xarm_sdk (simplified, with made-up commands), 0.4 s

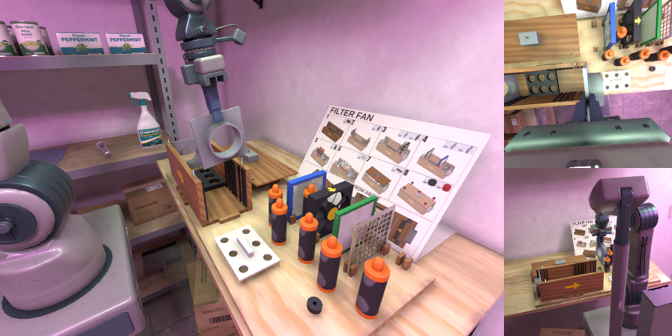R 413 31 303, 14 -1 -99, -4 -100 1, 5. Base. Camera 210 -458 416, 46 78 -42, 85 -53 -4
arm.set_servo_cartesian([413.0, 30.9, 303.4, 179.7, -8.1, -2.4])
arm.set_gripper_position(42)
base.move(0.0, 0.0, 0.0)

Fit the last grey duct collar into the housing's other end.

arm.set_servo_cartesian([406.8, 43.3, 287.2, 179.9, -7.9, -2.3])
arm.set_gripper_position(4)
base.move(-0.1, 0.0, 0.0)
